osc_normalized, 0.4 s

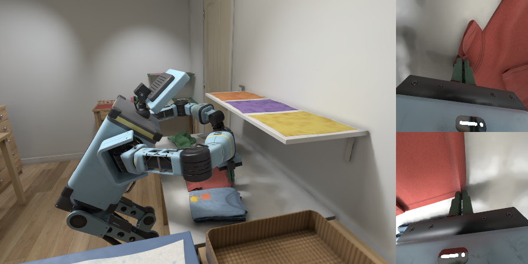R 533 -249 36, 17 0 -99, 98 -6 17, 4. L 607 68 51, 23 -1 -97, -97 -12 -23, 3. Base. Camera 169 -1121 598, 22 92 -33, 97 -23 -1

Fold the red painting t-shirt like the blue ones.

[-0.062, 0.005, 0.051, -0.002, -0.111, 0.000, 0.89, -0.253, 0.019, 0.126, 0.015, -0.072, -0.055, 0.89, 0.000, 0.000, 0.000]
